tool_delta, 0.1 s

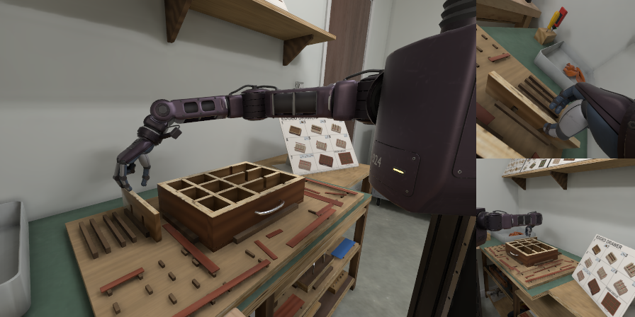R -263 204 527, 1 100 -1, -72 0 -69, 25, tips 12 20 104, 20 58 106, 5 58 105, -9 34 55, -19 33 49. Base. Camera 322, 0 25 97, 100 0 0

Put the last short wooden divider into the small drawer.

R495505503500499501501t500500500i500500500m500500500l500500500 B500500500
